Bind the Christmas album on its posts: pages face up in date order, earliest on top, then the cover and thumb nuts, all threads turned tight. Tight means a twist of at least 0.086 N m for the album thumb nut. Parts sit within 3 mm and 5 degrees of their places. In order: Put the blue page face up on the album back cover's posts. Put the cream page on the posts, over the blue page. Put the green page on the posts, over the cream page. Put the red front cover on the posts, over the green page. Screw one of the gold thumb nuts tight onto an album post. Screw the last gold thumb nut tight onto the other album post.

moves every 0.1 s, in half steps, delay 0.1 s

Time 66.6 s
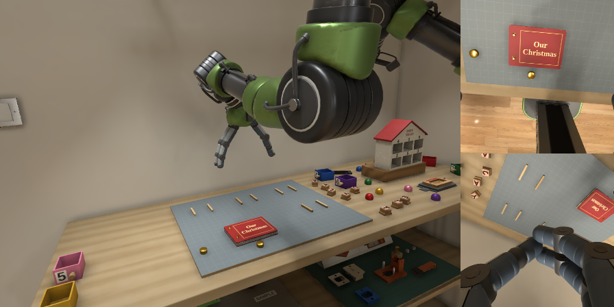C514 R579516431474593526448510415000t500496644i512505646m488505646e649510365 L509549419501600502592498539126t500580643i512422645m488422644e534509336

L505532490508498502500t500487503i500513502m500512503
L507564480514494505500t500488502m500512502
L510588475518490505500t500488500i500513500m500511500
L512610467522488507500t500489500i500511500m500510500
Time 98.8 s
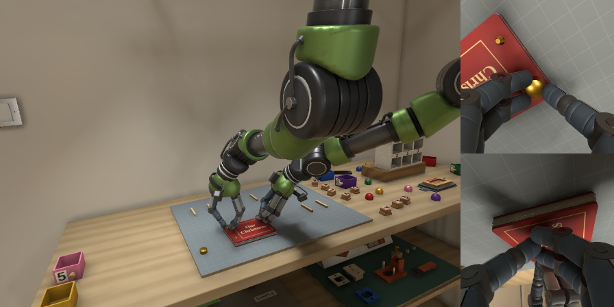C514 R519597426440579484520495402000t500495644i512503644m488504646e620507381 L494597420501600499411502546009t500513645i512487646m488488646e536510337

L502500502504596502500
L502500500504576502500
L502500500502554502500
hold
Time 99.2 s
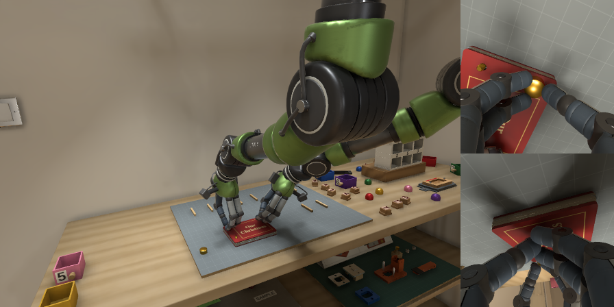C514 R519597426440579484520495402000t500495644i512503644m488504646e620507381 L494597420500600500443500582008t500513645i512487646m488488646e537510332

hold
L500500500502504500500
hold
Li500506498
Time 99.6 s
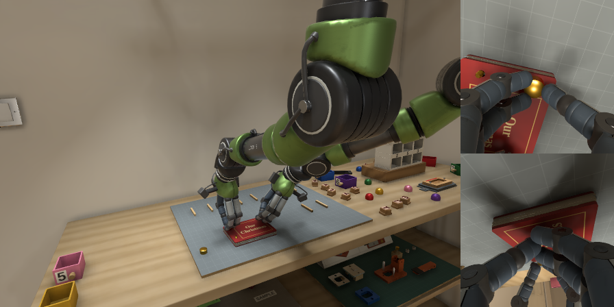C514 R519597426440579484520495402000t500495644i512503644m488504646e620507381 L494597420500600500448500585008t500513645i512487646m488488646e537510332

hold
Lt500497499i500504499m500501500
L500500500500494500500t500499500i500501500
L500500500500488500500t500501500i500499500m500499500
L500500500500480500500t500502500i500498500m500498500
